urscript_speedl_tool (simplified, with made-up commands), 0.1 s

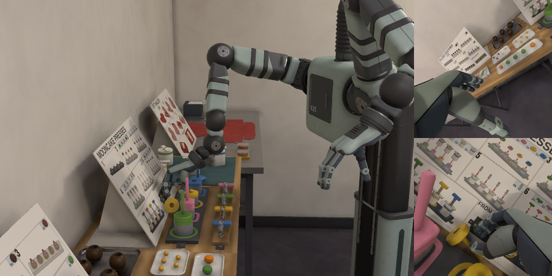R -113 580 1464, -19 94 -30, -98 -17 8, 17, tips 13 25 105, 20 54 106, 5 54 106, -8 34 55. L 271 352 954, 0 100 0, 97 0 25, 81, tips 13 10 103, 18 -89 104, 3 -89 105, -11 -90 102. Base. Camera 625, 0 26 96, 100 2 0

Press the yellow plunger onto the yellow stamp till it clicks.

right: speedl(in_tool([0.000, -0.005, 0.066, 0.00, 0.00, 0.00]), a=5)
right: rq_move(201)
right: set_thumb([0.000, 0.000, 0.000])
right: set_index([0.000, 0.000, 0.000])
right: set_middle([0.000, 0.000, 0.000])
right: set_ring([0.000, 0.000, 0.000])
left: speedl(in_tool([0.000, 0.000, 0.000, 0.00, 0.00, 0.00]), a=5)
left: rq_move(0)
left: set_thumb([0.000, 0.000, 0.000])
left: set_index([0.000, 0.000, 0.000])
left: set_middle([0.000, 0.000, 0.000])
left: set_ring([0.000, 0.000, 0.000])
set_base([0.000, 0.000, 0.00])
